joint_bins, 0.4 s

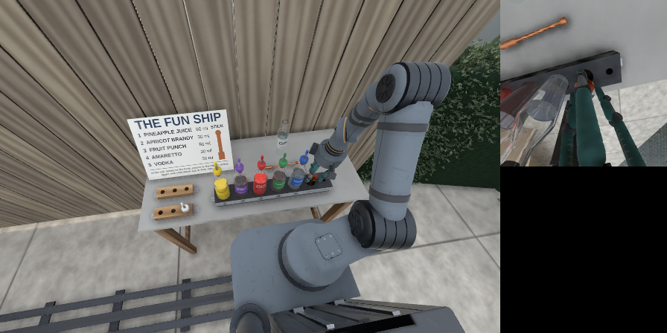R joints 78 -68 35 129 14 18 -60, 388 -183 103, 3 8 -100, 46 -89 -6, 52. Torso joints 820. Camera 9 158 840, 54 -8 -84, -15 -99 0

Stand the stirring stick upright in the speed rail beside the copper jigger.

119 138 111 131 107 143 139 103 128
